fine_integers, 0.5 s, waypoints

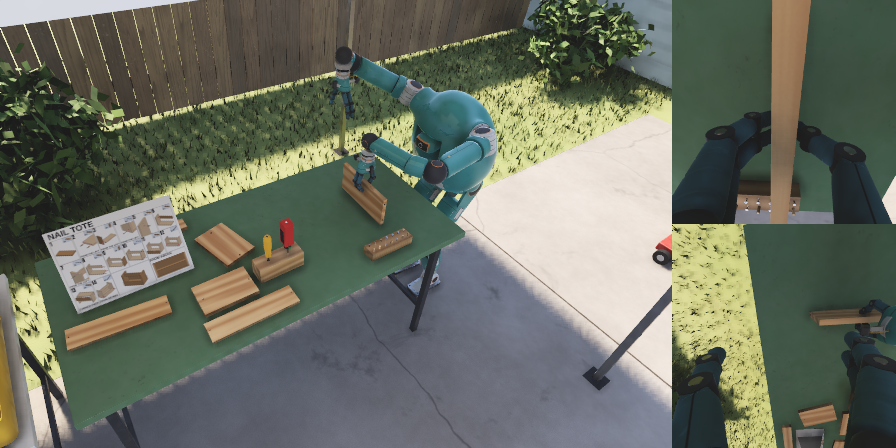R 473 -242 376, 0 0 -100, 0 100 0, 126, tips 0 -75 146, 12 74 147, -12 74 147. L 499 11 120, 2 0 -100, -100 0 -2, 11, tips 0 15 145, 12 -13 146, -12 -13 146. Base. Camera 1509 1234 1359, -43 -60 -68, -84 54 5
47288,-24214,37552,-27,-31389,-22,12610,0,-7489,14559,1151,7363,14674,-1151,7363,14674,49944,1066,11979,-22195,22095,-256,1094,0,1468,14477,1151,-1339,14621,-1152,-1333,14614,0,0,0

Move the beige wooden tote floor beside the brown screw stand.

47273,-24214,37553,-30,-31389,-21,12610,0,-7487,14560,1151,7360,14675,-1152,7360,14675,49865,1120,10540,-22192,22104,-257,46,0,-2048,12273,1151,1785,12787,-1152,1796,12776,-5,17,2
